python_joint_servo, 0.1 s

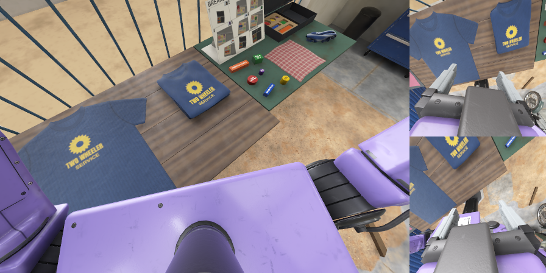R joints 165 33 58 81 33 -156 110, 375 -196 546, 0 0 -100, 0 -100 0, 94. L joints 142 -2 21 25 61 -164 86, 545 176 530, 0 0 -100, 0 -100 0, 94. Torso joints 728. Base. Head -12 66. Camera 107 -12 620, 40 -8 -91, -21 -98 0
right.servo_j([2.873, 0.577, 1.020, 1.409, 0.577, -2.722, 1.921])
right.gripper.move(0.094)
left.servo_j([2.486, -0.029, 0.370, 0.441, 1.062, -2.855, 1.494])
left.gripper.move(0.094)
torso.move(0.728)
base.move(0.000, 0.000, 0.000)
head.move(-0.209, 1.152)

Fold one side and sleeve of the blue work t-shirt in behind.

right.servo_j([2.874, 0.575, 1.020, 1.408, 0.579, -2.721, 1.922])
left.servo_j([2.493, -0.024, 0.369, 0.453, 1.044, -2.834, 1.474])
base.move(0.000, 0.000, 0.016)
